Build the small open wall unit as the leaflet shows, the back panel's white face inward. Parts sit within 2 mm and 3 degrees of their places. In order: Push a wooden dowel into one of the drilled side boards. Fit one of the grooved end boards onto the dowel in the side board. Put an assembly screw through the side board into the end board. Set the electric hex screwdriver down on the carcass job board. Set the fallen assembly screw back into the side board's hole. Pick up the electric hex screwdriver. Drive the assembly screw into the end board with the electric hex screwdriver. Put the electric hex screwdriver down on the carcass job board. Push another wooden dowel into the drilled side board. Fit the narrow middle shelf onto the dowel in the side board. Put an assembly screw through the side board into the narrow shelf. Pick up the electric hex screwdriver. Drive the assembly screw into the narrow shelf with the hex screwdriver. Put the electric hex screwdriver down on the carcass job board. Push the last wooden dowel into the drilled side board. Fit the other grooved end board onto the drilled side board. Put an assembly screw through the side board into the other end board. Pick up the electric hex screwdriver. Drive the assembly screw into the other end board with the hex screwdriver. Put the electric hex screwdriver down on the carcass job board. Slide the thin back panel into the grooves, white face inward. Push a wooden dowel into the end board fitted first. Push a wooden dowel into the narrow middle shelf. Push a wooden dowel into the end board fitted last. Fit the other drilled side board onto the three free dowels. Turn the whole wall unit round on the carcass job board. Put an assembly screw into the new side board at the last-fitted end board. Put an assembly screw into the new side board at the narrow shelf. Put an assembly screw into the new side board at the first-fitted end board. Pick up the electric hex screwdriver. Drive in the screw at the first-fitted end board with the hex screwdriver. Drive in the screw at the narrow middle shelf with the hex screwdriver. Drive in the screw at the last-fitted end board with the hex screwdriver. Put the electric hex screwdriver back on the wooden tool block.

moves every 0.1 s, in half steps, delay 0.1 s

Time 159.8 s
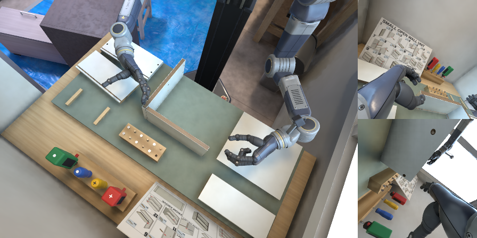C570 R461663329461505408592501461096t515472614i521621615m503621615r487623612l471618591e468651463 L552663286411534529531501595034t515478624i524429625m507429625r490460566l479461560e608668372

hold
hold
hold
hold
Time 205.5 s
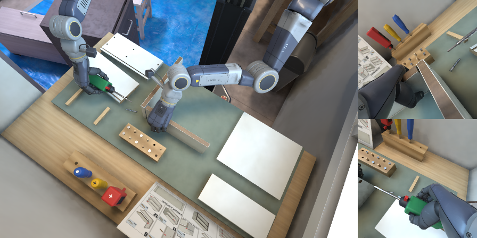C570 R433684351545588513454536419037t516521624i520572625m504572625r488572622l472571609e434617444 L489696318503600504556495582009t516469623i522445624m504445623r488445621l473446609e579654349

R434496501472496519500e511514526 L501510503
R432498500471496521500e514518525 L501508503
R432510500474496520500e515528515 L501506503
R434524501478496516500r500496499e515534501
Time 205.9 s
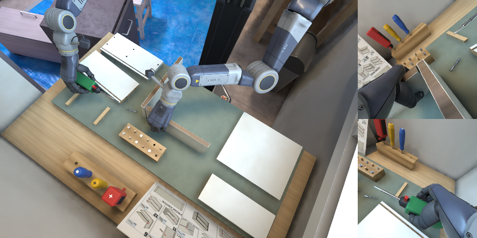C570 R418683350531595495453511412037t515520624i520572625m504572625r488572622l473571609e438623450 L489696318503600504556495582009t516469623i522444625m504445624r488445621l473446609e579654349

R439540504485498510500e512534486 L501504503
R451554503493500505500e509532475
R469552504e504524475
R482540504e503514481
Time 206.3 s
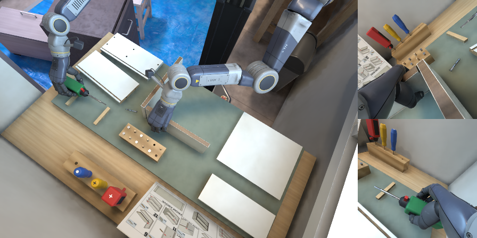C570 R406693349526596487454500411037t515520624i520572625m504572625r487572622l473571609e440631447 L490696318503600504556495582009t516469623i522444625m504444624r488445621l473446609e579654349

R491524504e500506487
R496514503e499500493
R496506503499500502500e497498496
Re496496498
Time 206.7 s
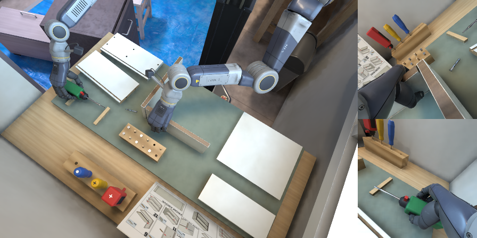C570 R405698349525596486454500411037t516520624i520572625m504572625r487571622l473571609e441633445 L490696318503600504556495582009t516469623i522444625m504444624r488445621l473446609e579654350

Rt499529492
hold
hold
Li498524488m501512495l500502499
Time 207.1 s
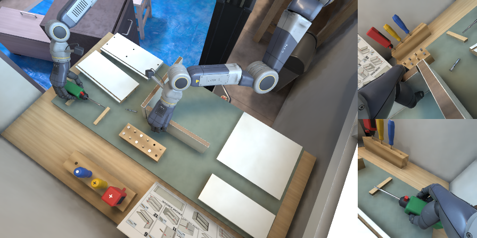C570 R405698349525596486454499411037t515520625i520572625m504572625r487571622l473571609e441633446 L490696318503600504556495582009t516469623i522444625m504444624r488445621l473446609e579654350

R499504502t499519496i500490498m500495499r501498500l500499500
Rt500505500i500498500m500499500r500499500l500499500
Rt500499500i500501500m500501500r500501500l500501500 L499506502
Rt500498500i500502500m500502500r500502500l500503500
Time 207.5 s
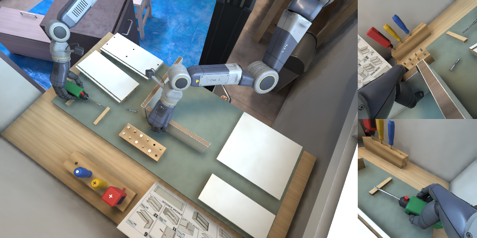C570 R405698349525596486454499411039t515519625i520572626m504572626r487572622l472571609e441633445 L490696318503600504557495582009t516469623i520444625m503444624r488445621l472446609e579654349

Rt500497500i500503500m500504500r500504500l500504500
Rt500495500i500505500m500505500r500505500l500507500
Rt500491500i500509500m500509500r500510499l500511500
Rt500494500l501507500
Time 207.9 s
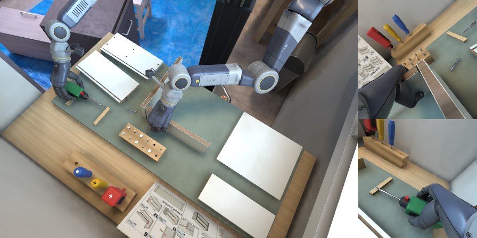C570 R405698349525596486454499411048t515515625i520577626m504578626r487577622l472577609e441633445 L489696318503600504557495582009t516469623i520444625m503444624r488445621l472446609e579654349

Rt500497499r500505500l501504500
Rr500501500l500503500
hold
hold
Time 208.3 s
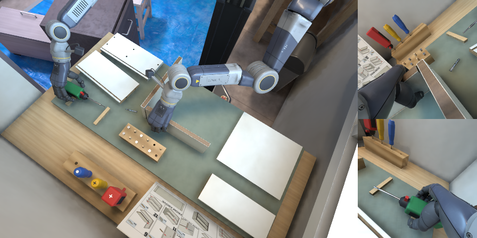C570 R405698349525596486454499411058t515510624i520583626m504583626r487584622l473585609e441633445 L489696318503600504557495582009t516469623i520444625m503444624r488445621l472446609e579654349

hold
R494492503
R493478505
R494460508
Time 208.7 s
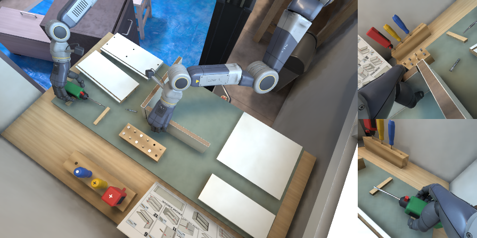C570 R405696349525596486454499411059t515510624i520583626m504583626r487584621l473586609e441632446 L489696318503600504557495582009t516469623i520444625m503444624r488445621l472446609e579654349

R498446508e485464515
R505438507e484460517
R511442506e487464516 Lt504458477m502512493
R512456504e490472511
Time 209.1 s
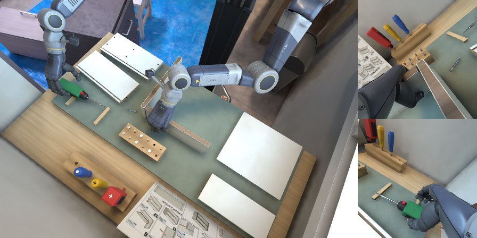C570 R405683350525596486454499411059t515510624i520583626m504583626r487584621l473586609e439625451 L489696318503600504557495582009t516469623i520444625m503444624r488445621l472446609e579654349

R510474503e493480505
R503490504
R498498504
hold
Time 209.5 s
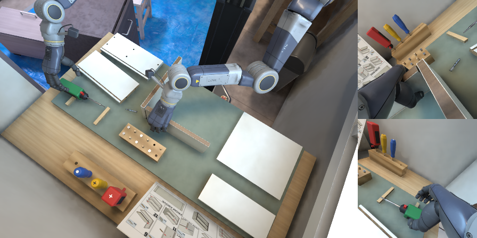C570 R407678351525596486454499411059t515510624i520583626m504583626r487584621l473586609e438623452 L489696318503600504556495582009t516469623i520444625m505444623r488445621l472446609e579654349

hold
hold
hold
Rt503502501i501502500
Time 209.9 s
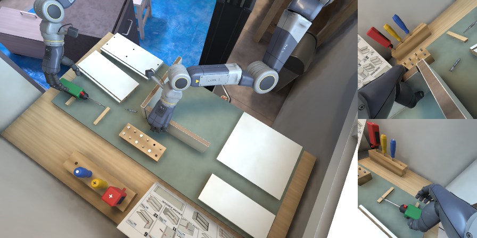C570 R407678351525596486454499411059t515510624i520583626m504583626r487584621l473586609e438623452 L489696318503600504556495582009t516469623i520444625m505444623r488445621l472446609e579654349

Rt528517500i501514498m500510501r500503500
Rt550540488i503538489m500529501r499519500l497507498
Rt549561470i505548479m500549491r497542491l494517494
Rt520569456i505541475m501551480r496545484l491526487
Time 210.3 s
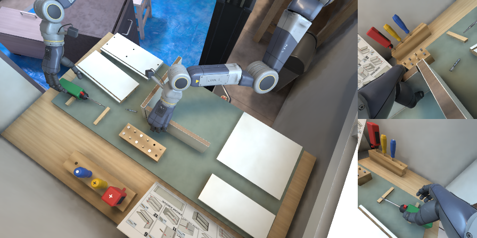C570 R407678351525596486454499411057t557536619i523611620m504605628r487597622l471590608e438623452 L489696318503600504556495582009t516469623i520444625m505444623r488445621l472446609e579654349

Rt490557461m501534481r497533482l491528480
Rt483532477i501509491m501516488r498516489l494519484
Rt491509495i499501500m500508492r499508493l498505495
Rt498493506i494481517m499486510r500499501l500499500
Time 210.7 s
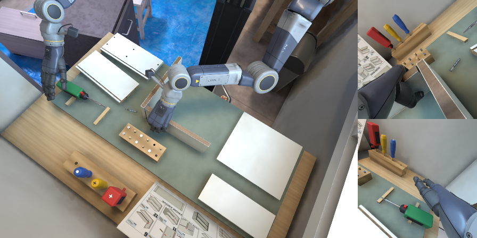C570 R407678351525596486454499411029t560602575i527642598m505649607r483639603l461621588e438623452 L489696318503600504556495582009t516469623i520444625m505444623r488445621l472446609e579654349

Rt495479513i490448530m499435519r502459518l502482512
Rt484466512i493421524m501401490r505414503l509443511
Rt471458502i497429508m503419455r506412465l515425483
Rt470462494m503463453r505449449l513444459
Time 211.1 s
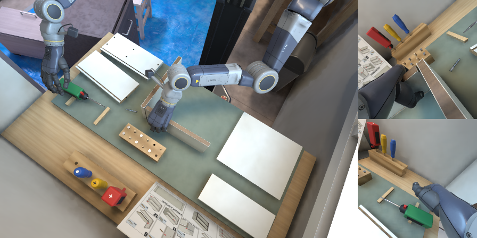C570 R407678351525596486454499411000t552582588i517592628m503581622r485592620l465595603e438623452 L489696318503600504556495582009t516469623i520444625m505444623r488445621l472446609e579654349

Rt481477493r502486464
Rt490489496m500499494l503497485
Rt497498498i500497499r500499495l500500495
R500502500499502497500t499499498m500500499l500500497 Li499525487m499513494l502501500
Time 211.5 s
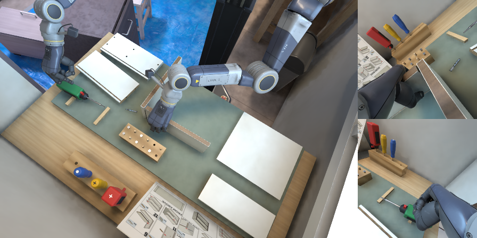C570 R407678351525596486454499411000t523545582i517550625m506544575r490540568l478538562e438623452 L489696318503600504556495582009t516469623i520444625m505444623r488445621l472446609e579654349

R504502500501504494500t499499498
R514500499503510490500
R524498497506516485500 Li498523487m502511495l500501500
R531496496508522480500
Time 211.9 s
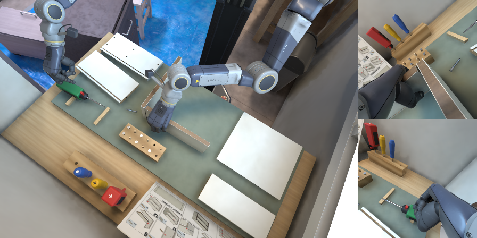C570 R410677350530594486449503414000t522544580i517548625m506544575r490540566l478539560e438621452 L489696318503600504556495583009t516469623i522444625m502445623r488445621l473446609e579654349

R535498494509524478500
R538498493508524477500e488476489
R538496493508526477500
R537496495509526475500
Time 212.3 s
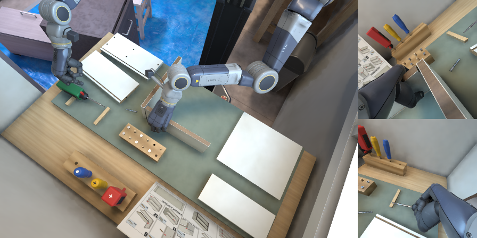C570 R419676348543589486436519425000t521544580i517548625m506544575r490540566l478539560e436617452 L489696318503600504556495582009t516469623i521444624m503444624r488445621l473446609e579654349

R539496494509526475500
R539498494508524477500
R539500494508524477500
R542504493509526475500e491488479
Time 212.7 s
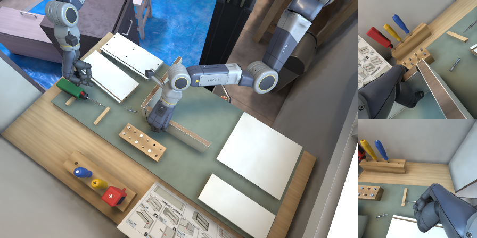C570 R429675346555582481428535441000t521544580i517548625m506544575r490540566l478539560e435617450 L489696318503600504556495582009t516469623i521444625m503444624r488445621l473446609e579654349

R546512490509526475500
R550518486509524475500
R553524485509524475500
R553526485508526477500
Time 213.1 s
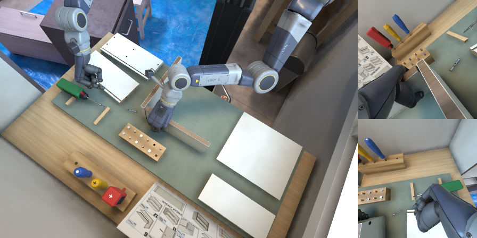C570 R440677343565572475426553458000t521544580i517548625m506544575r490540566l478539560e435618447 L489696318503600504556495582009t516469623i521444624m503444624r488445621l473446609e579654349

R556528484508526477500e496512469
R556528484508526477500e497512467
R556528484509524475500e500518466
R555528486509524475500
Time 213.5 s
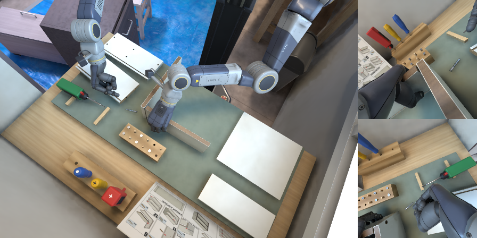C570 R454682339571561465430568477000t521544580i517548625m506544575r490540566l478539560e435622442 L489696318503600504556495583009t516469623i521444624m503444624r488445621l473446609e579654349

R555530486509526478500
R553532485508522480500
R550538483505518482500
R540540485504512488500e508524463
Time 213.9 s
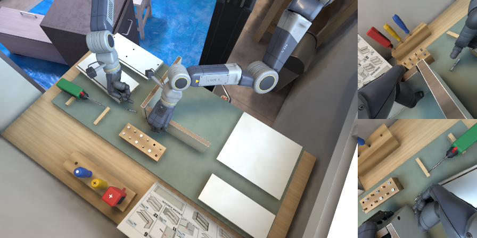C570 R466688335574552456440580493000t521544580i517548625m506544575r490540566l478539560e438629438 L489696318503600504556495583009t516469623i521444624m503444624r488445621l473446609e579654349

R526534489e504514466
R513524493500502500500e502508474
R505512498
hold
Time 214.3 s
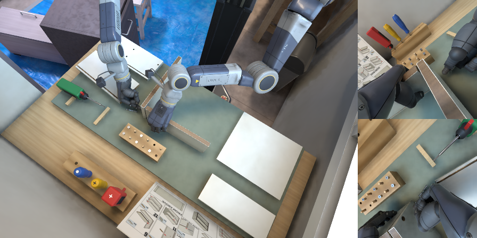C570 R472695332573550454443582497000t521544580i517548625m506544575r490540566l478539560e439631435 L489696318503600504556495583009t516469623i521444624m503444624r488445621l473446609e579654349

hold
hold
hold
R497502505
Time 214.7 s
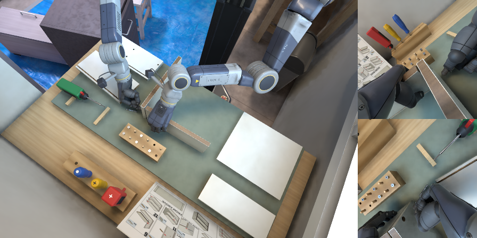C570 R472695332573550454442582497000t521544580i517548625m506544575r490540566l478539560e439631435 L489696318503600504556495583009t516469623i521444624m503444624r488445621l473446609e579654349

Lt503459478i498524488m501512494l499501499
hold
hold
hold
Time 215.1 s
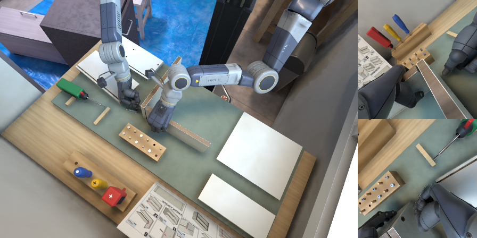C570 R472695332573550454442582497000t521544580i517548625m506544575r490540566l478539560e439631435 L489696318503600504556495583009t516469623i522444625m502445624r488445621l472446609e579654349

R501502498
R505502496501498498500
R507504495 L496504507
R509506496500498500500 L493504510
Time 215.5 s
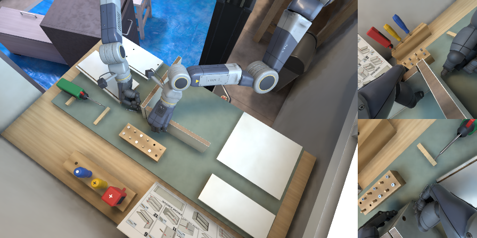C570 R473695332574550455443582497000t521544580i517548625m506544575r490540566l478539560e439631433 L489696318503600504556495583009t516469623i522444625m502445624r488445621l472446609e579654349

R509504496 L486504513i497523488m502511495l501501500
R510502498498498499500i500499500 L483504516
R515502497 L479504518
R519502494 L474504523t506458476i497523488l501502499
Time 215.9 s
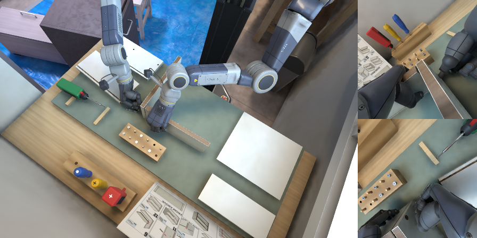C570 R474695331574550455442582496000t521544580i517549625m506544575r490540566l478539560e439632433 L489696318504600504555495583010t515469623i523444625m503444624r488445621l472446609e577653349

R524504492 L471504525
R530504491 L467504528
R532504490 L466504530
R536504487 L466504530
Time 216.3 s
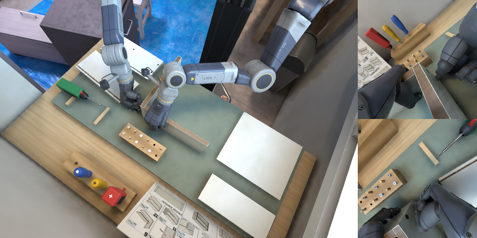C570 R474695331573551455441581497000t521544580i517549625m506544575r490540566l478539560e439632432 L487696320505600504555494584010t508469622i520444625m503444624r488444621l471446609e575652350

hold
hold
R531506489 L476502524
R524506492 L483502520
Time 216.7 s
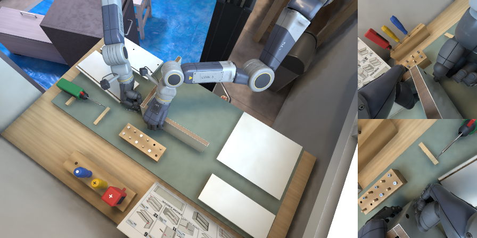C570 R474694331573552455441581498000t521544580i517550625m506544575r490540566l478539560e439632432 L486697320505600504554494584010t505469622i520444624m503444624r488444621l470446609e574652350

R514506496 L493502512
R505506498i501497499e498498483 L503502504
R499504502i501497499 L510504498
R495502504 L514504494
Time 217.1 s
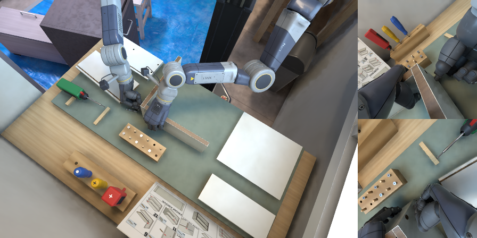C570 R474695331574550455443582496000t521544580i517547624m506544575r490540566l478539560e439631433 L487696320504600504556495583010t508469622i521444625m503444624r488445621l472446609e577654350

L512504495
Lt511457477i499524488l500501500
hold
R496502503
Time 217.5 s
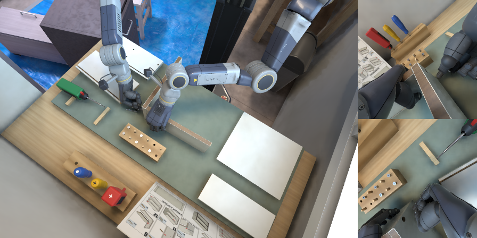C570 R473695331575549455443582496000t521544580i518545624m506544575r490540566l478539560e439632433 L488696319503600504556495583010t508469622i520444625m503444624r488445621l472446609e578654350

Ri499502501
hold
hold
Ll499501500
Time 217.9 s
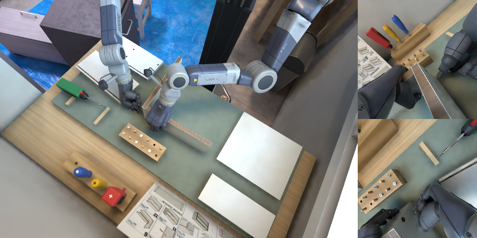C570 R473695331575549455443582496000t521544580i517547624m506544575r490540566l478539560e439632433 L488696319503600504556495583010t508469622i520444625m503444624r488445621l472446609e578654350

Ri500501500
hold
R495498504 Lt511458477l499499500
R489490508
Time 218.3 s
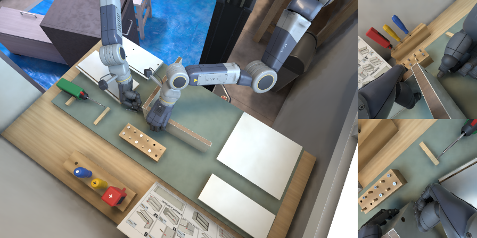C570 R473695331575549456443582496000t521544580i517548624m506544575r490540566l478539560e439631433 L488696319503600504556495583010t508469622i520444625m503444624r488445621l471447609e578654350

R479476514 L502504501502502501500
R469456520 L502504501502506501500l502501500
R464438522 L502504501500506500500
R469428520e482458509 L502504501500506500500
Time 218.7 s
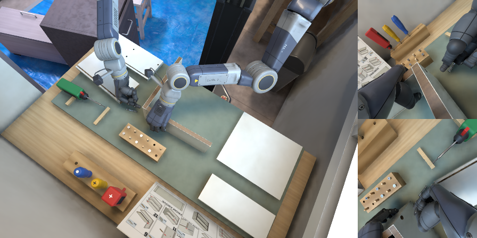C570 R469689333574549455443582496000t521544580i517548624m506544575r490540566l478539560e437629437 L489696319503600504558495582010t508469622i520443625m503444624r488445621l471446609e578654350

R475432516e482458504 L502504501501506498500t510458477r500503499l500501499
R483450511 L502504501501506498500
R492470507
R496486503 L502504501500502500500t509458478i499526487r501503499
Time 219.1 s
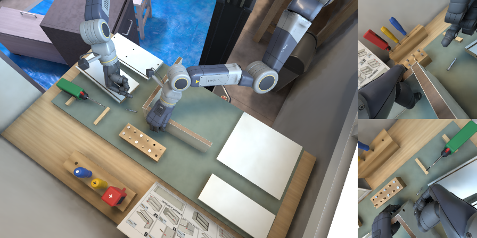C570 R464674337574550455443582496000t521544580i517548624m506544575r490540566l478539560e435621441 L489696319504600504561494579010t509469622i520443625m503444624r487446621l473447608e579654349

hold
L500504500
hold
R498502504 Lt507458478i497525487
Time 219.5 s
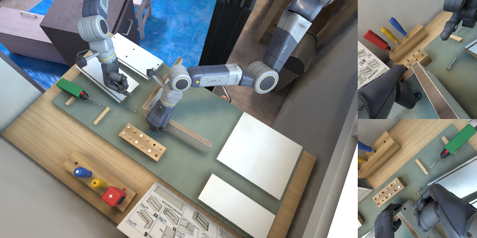C570 R464672337575550456443582496000t521544580i517548624m506544575r490540566l478539560e434621441 L489696318503600504561495579010t509469623i522443625m503445624r488446621l473447608e579654350

hold
hold
Lt503471489i498517493m501507497r500502499
Lt501493498i499504498m500502499r500501500
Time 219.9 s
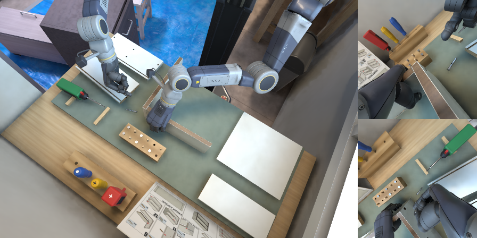C570 R464672337575549455443582496000t521544580i517548624m506544575r490540566l478539560e434621441 L489696318503600504561495579010t509469623i522443625m503445624r488446621l473447608e579654349

Lt500501500i500499500m500499500r500499500l500499500
Lt500502500i500498500m500498500r500497500l500497500
Lt500502500i500497500m500496500r500496500l500496500
Lt501504500i500494500m500493500r500492500l499493500
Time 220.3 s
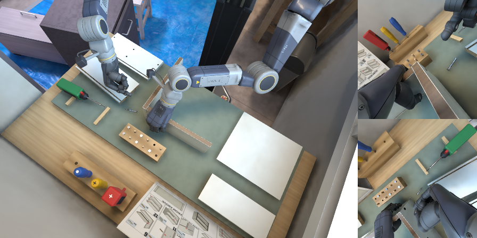C570 R464672337575549455443582496000t521544580i517548624m506544575r490540566l478539560e434621441 L489696318503600504561495579016t509472623i522441625m503443624r488444621l473445608e579654349

Lt504509501i500488500m500488501r500489500l499487501
Lt504506501i500490500r500488501l499488501
Lt504502501i499494500m501494501l500489501
Ll501493500
